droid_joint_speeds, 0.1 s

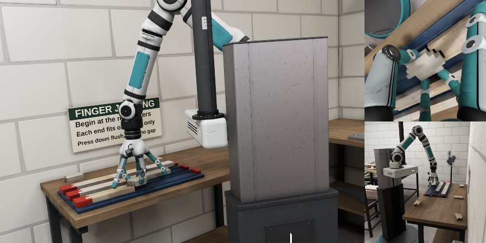R joints -65 36 121 1 22 40, 238 397 52, -1 1 -100, 91 41 0, 47, tips 0 -32 147, 101 -33 139, 18 26 147, -19 25 147, -100 -33 139. Torso joints 785. Base. Camera -995 413 439, 98 -16 -15, -17 -98 -7

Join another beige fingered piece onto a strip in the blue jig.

[0.00, 0.12, -0.03, 0.01, -0.09, 0.00, 0.80, 0.000, 0.000, 0.000, 0.000, 0.000, 0.000, 0.000, 0.000, 0.000, 0.000, 0.000, 0.000, 0.000, 0.000, 0.000, 0.000, 0.000, 0.000, 0.00]
